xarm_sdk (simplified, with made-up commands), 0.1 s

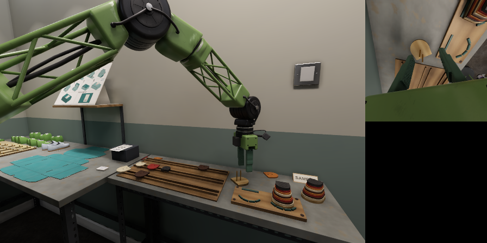R 1024 -101 74, -1 -4 -100, -49 -87 4, 58. Base. Camera 460 -479 357, 56 81 -14, 82 -57 -2
arm.set_servo_cartesian([1023.7, -101.5, 74.5, 177.6, -0.9, -29.6])
arm.set_gripper_position(478)
base.move(0.0, 0.0, 0.0)

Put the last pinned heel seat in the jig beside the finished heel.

arm.set_servo_cartesian([1025.2, -82.8, 71.6, 179.9, -0.4, -21.0])
base.move(0.1, 0.0, 0.0)
